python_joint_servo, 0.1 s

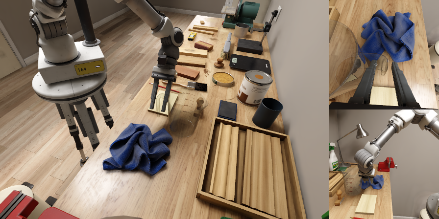R joints -20 48 40 102 105 -73 145, 457 272 81, 47 -43 -77, -71 -71 -4, 32. Torso joints 361. Camera 876 85 508, -64 33 -69, 43 90 3
arm.servo_j([-0.357, 0.840, 0.694, 1.773, 1.831, -1.282, 2.527])
arm.gripper.move(0.032)
torso.move(0.361)

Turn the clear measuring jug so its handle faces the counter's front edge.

arm.servo_j([-0.359, 0.835, 0.698, 1.772, 1.837, -1.286, 2.523])
